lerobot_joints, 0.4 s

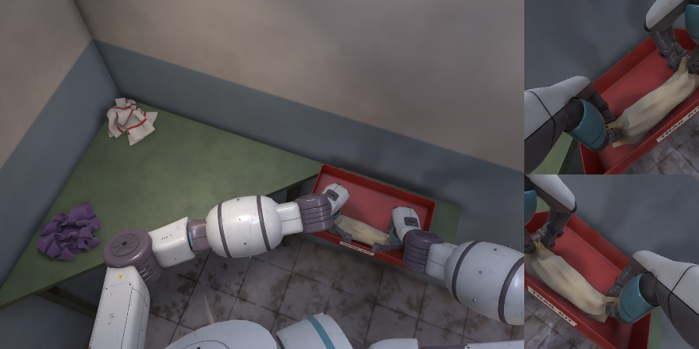R joints 77 119 -93 139 25 -44 93, 332 -575 56, -3 1 -100, 82 -57 -3, 0, tips 18 45 152, 28 64 155, 6 54 151. L joints 89 -10 -89 96 38 -75 52, 460 -441 50, -2 3 -100, -60 80 4, 0, tips 20 -43 153, 28 -64 155, 6 -59 152. Torso joints 454. Base. Camera 111 -87 1286, 40 -16 -90, -38 -92 0
{"right_j1.pos": 77.1, "right_j2.pos": 119.4, "right_j3.pos": -93.0, "right_j4.pos": 139.3, "right_j5.pos": 25.3, "right_j6.pos": -43.6, "right_j7.pos": 92.7, "right_grip.pos": 0, "right_thumb_x.pos": 17.8, "right_thumb_y.pos": 45.4, "right_thumb_z.pos": 152.5, "right_index_x.pos": 27.7, "right_index_y.pos": 64.5, "right_index_z.pos": 155.3, "right_middle_x.pos": 6.2, "right_middle_y.pos": 54.4, "right_middle_z.pos": 151.0, "left_j1.pos": 89.5, "left_j2.pos": -9.9, "left_j3.pos": -88.8, "left_j4.pos": 95.7, "left_j5.pos": 37.6, "left_j6.pos": -75.4, "left_j7.pos": 51.9, "left_grip.pos": 0, "left_thumb_x.pos": 20.1, "left_thumb_y.pos": -43.4, "left_thumb_z.pos": 152.7, "left_index_x.pos": 27.9, "left_index_y.pos": -64.3, "left_index_z.pos": 155.2, "left_middle_x.pos": 6.0, "left_middle_y.pos": -59.0, "left_middle_z.pos": 152.1, "t1.pos": 453.6, "forward.pos": 0.0, "left.pos": 0.0, "turn_left.pos": 0.0}

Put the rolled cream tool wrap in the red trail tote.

{"right_j1.pos": 71.0, "right_j2.pos": 119.2, "right_j3.pos": -86.2, "right_j4.pos": 136.9, "right_j5.pos": 40.3, "right_j6.pos": -40.3, "right_j7.pos": 84.6, "right_grip.pos": 0, "right_thumb_x.pos": 24.3, "right_thumb_y.pos": 71.1, "right_thumb_z.pos": 142.7, "right_index_x.pos": 28.8, "right_index_y.pos": 42.7, "right_index_z.pos": 146.1, "right_middle_x.pos": 6.7, "right_middle_y.pos": 51.8, "right_middle_z.pos": 149.7, "left_j1.pos": 89.8, "left_j2.pos": -11.5, "left_j3.pos": -87.2, "left_j4.pos": 92.3, "left_j5.pos": 45.3, "left_j6.pos": -79.2, "left_j7.pos": 49.1, "left_grip.pos": 0, "left_thumb_x.pos": 24.1, "left_thumb_y.pos": -70.9, "left_thumb_z.pos": 142.7, "left_index_x.pos": 28.8, "left_index_y.pos": -42.7, "left_index_z.pos": 146.1, "left_middle_x.pos": 6.6, "left_middle_y.pos": -54.1, "left_middle_z.pos": 150.1, "t1.pos": 453.6, "forward.pos": -0.1, "left.pos": 0.1, "turn_left.pos": 0.0}
